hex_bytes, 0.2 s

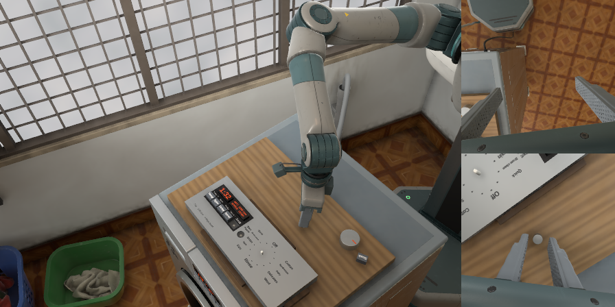R 112 979 612, -9 100 2, 14 0 99, 35. L 524 781 418, 0 100 0, 65 0 -76, 128. Camera 1049, -6 76 65, 100 8 0

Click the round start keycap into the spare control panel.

7E28038B0800800800BA4800800800800800800000
